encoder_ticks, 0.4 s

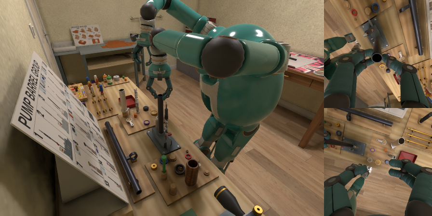R joints 127 66 -98 113 -70 67 -56, 445 -109 334, 21 16 -97, 58 -82 -1, 44, tips 0 -31 129, 12 30 131, -12 30 131. L joints 103 54 -75 112 -78 87 65, 403 90 259, 1 -1 -100, 97 -25 1, 15, tips 0 16 145, 12 -17 146, -12 -15 146. Torso joints 475. Base. Camera 542 733 617, -19 -82 -54, -97 23 -1
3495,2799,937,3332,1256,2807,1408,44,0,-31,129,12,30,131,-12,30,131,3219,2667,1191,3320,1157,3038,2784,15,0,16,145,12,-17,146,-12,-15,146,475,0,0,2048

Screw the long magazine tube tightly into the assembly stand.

3495,2798,937,3331,1256,2807,1408,45,0,-32,130,12,30,131,-12,30,131,3183,2659,1238,3323,1140,3071,2208,0,0,-4,135,12,0,139,-12,-1,140,475,0,0,2048
